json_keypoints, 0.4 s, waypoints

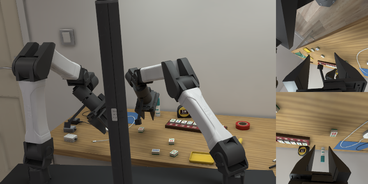R 543 8 75, 62 -12 -78, 20 98 1, 41. L 329 142 114, 5 -66 -75, 68 57 -46, 75. Camera -769 -184 634, 94 16 -31, 15 -99 -6
{"right": {"points": [468.2, 22.0, 168.1, 536.5, -21.9, 74.6, 548.7, 37.7, 75.4]}, "left": {"points": [323.4, 221.4, 203.5, 361.3, 169.2, 91.7, 296.4, 115.3, 135.3]}}

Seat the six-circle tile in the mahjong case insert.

{"right": {"points": [463.9, 62.4, 134.2, 536.7, 17.8, 44.5, 546.9, 77.8, 43.7]}, "left": {"points": [323.5, 221.5, 203.5, 361.4, 169.3, 91.7, 296.4, 115.3, 135.3]}}
